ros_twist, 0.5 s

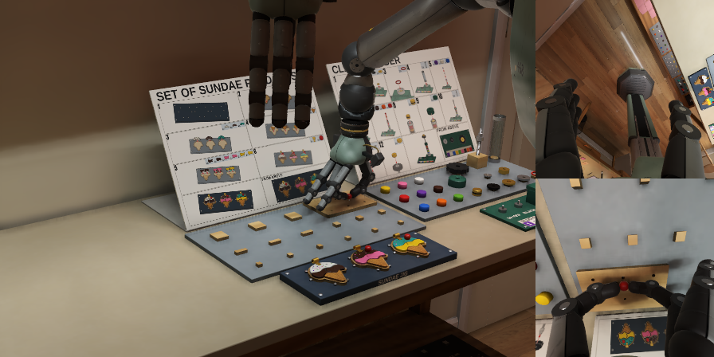R 307 -688 35, 2 2 -100, 77 63 3, 10, tips 0 -15 129, 23 99 132, 0 12 130, -23 99 133. L 449 185 507, 0 0 -100, 0 -100 0, 126, tips 0 76 145, 23 -74 147, 0 -74 147, -23 -74 147. Base. Camera 434 1120 765, 3 -93 -36, -100 -4 4

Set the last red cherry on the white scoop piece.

right_twist: {linear: {x: 0.000, y: 0.001, z: 0.013}, angular: {x: 0.00, y: 0.00, z: 0.00}}
right_gripper: {position: 0.008}
right_thumb: {thumb_x: 0.000, thumb_y: 0.000, thumb_z: 0.000}
right_index: {index_x: 0.000, index_y: 0.000, index_z: 0.000}
right_middle: {middle_x: 0.000, middle_y: 0.000, middle_z: 0.000}
right_ring: {ring_x: 0.000, ring_y: 0.000, ring_z: 0.000}
left_twist: {linear: {x: 0.000, y: 0.000, z: 0.000}, angular: {x: 0.00, y: 0.00, z: 0.00}}
left_gripper: {position: 0.126}
left_thumb: {thumb_x: 0.000, thumb_y: 0.000, thumb_z: 0.000}
left_index: {index_x: 0.000, index_y: 0.000, index_z: 0.000}
left_middle: {middle_x: 0.000, middle_y: 0.000, middle_z: 0.000}
left_ring: {ring_x: 0.000, ring_y: 0.000, ring_z: 0.000}
cmd_vel: {linear: {x: 0.000, y: 0.000}, angular: {z: 0.000}}
